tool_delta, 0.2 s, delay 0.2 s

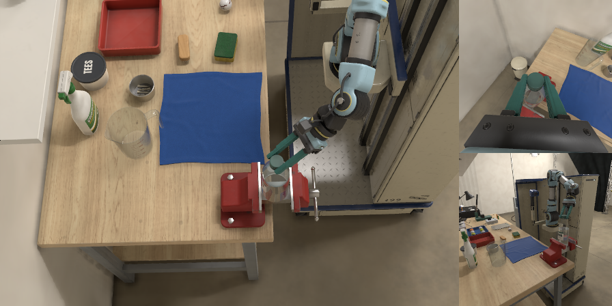R 31 1318 530, -70 64 -32, -41 1 91, 33. Camera 1612, -6 92 39, 100 6 0

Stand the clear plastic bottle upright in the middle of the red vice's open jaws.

R485500513500500500467
